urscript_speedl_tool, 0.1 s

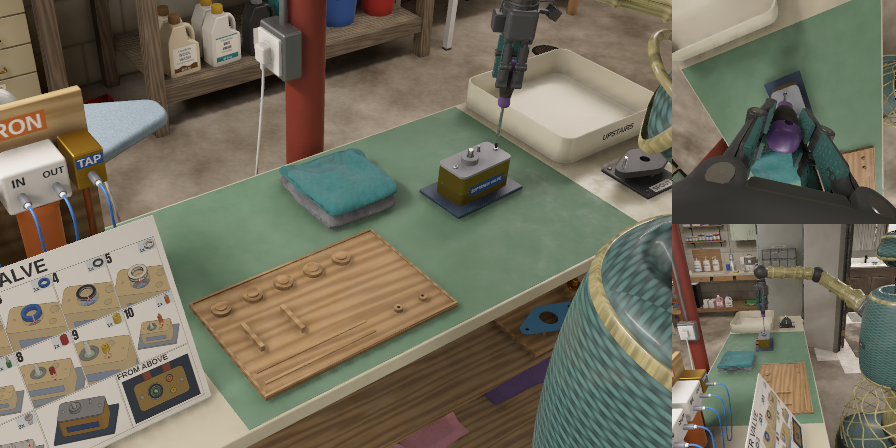R 359 783 1545, -3 100 1, 0 1 -100, 31. Base. Camera 1043, 2 60 80, 100 -3 0

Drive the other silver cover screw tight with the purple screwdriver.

speedl(in_tool([0.001, -0.002, -0.013, -0.06, -0.01, -1.82]), a=5)
rq_move(205)
set_base([0.000, 0.000, 0.00])
